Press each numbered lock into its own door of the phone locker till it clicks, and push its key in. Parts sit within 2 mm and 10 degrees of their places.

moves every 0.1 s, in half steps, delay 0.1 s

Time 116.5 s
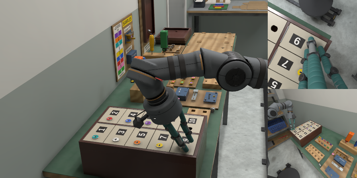C525 R529653473540590518576478439028e558589459

hold
hold
R500502500500500500510
hold
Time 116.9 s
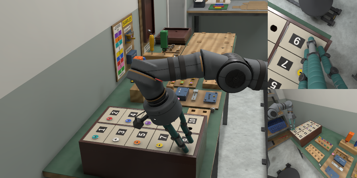C525 R529653473540590518576478439028e558589459

hold
R500502500
R500500500
R500494500
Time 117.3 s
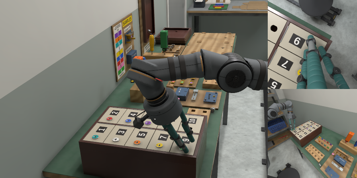C525 R529653474540590518576479439037e558589459

R500488500500500500469
hold
R500496500
hold
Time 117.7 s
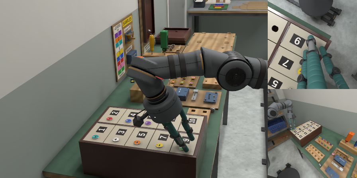C525 R529651473540590518576479439034e558588459

hold
hold
hold
hold
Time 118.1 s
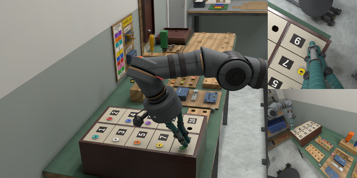C525 R529651473540590518576478439004e558588459

R500502500
R500510500
R500520500
R500522500
R500522498
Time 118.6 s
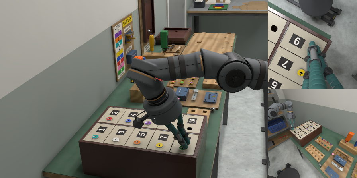C525 R529653474540590518576479439003e558590459

R500526498
R500528500
R500530500
hold
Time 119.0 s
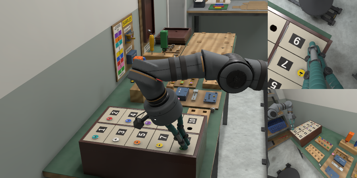C525 R529653474539590518576479439003e558590459

hold
R500516500
R500502502500498496528
R501484514496494498500
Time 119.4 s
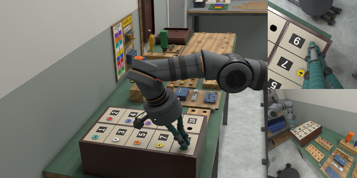C525 R528653474540590518576478439004e558589459

R502468536492488501500
R506468572488478503500
R507482604484468504500e522484556
R507496618482466504500e517490569
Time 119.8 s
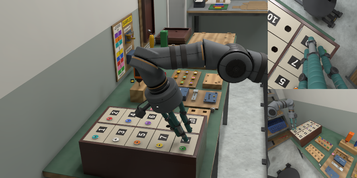C525 R530648488536592516585475454034e561584467

R507504622484466504500e514488571
R507508624484464504500e512494573
R507508622484462504500e510500573
R507510622487464505500
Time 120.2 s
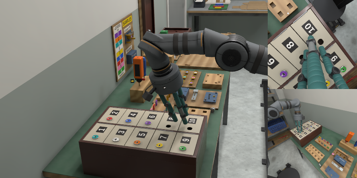C525 R531649515530595513595473483034e564582483

R507510622487464505500
R507510622487462505500
R507510622487462505500
R507510620489464507500
